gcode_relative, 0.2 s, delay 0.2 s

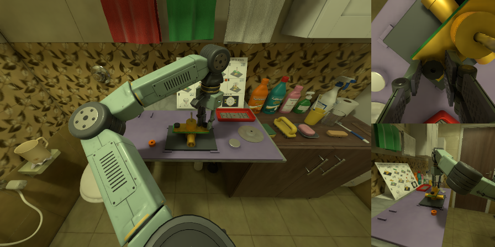R 643 -48 105, 0 -1 -100, 67 74 0, 29. Base. Camera 241 6 440, 76 6 -65, 7 -100 0

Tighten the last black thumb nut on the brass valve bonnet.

G91 G1 X0.2 Y0.3 Z-0.5 A0.1 B0.0 C24.4 S39.6
